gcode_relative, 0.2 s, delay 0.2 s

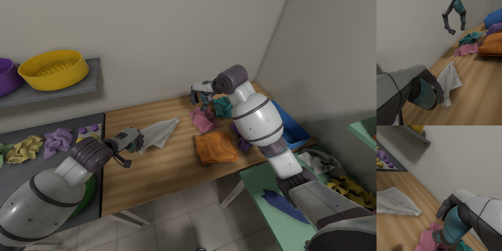R 688 -127 186, 8 5 -100, 86 50 10, 35, tips 21 30 153, 30 86 155, 6 86 154. L 532 183 97, 15 -4 -99, -93 33 -16, 0, tips 24 -57 152, 30 -75 153, 8 -66 156. Base. Head -7 51. Camera 155 -9 695, 62 -8 -78, -12 -99 0

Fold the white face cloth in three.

T1 G91 G1 X-4.3 Y6.2 Z-1.9 A0.0 B-0.1 C0.7 S35.1
T2 G91 G1 X-8.8 Y2.4 Z-9.5 A0.0 B0.0 C-0.4 S0.0
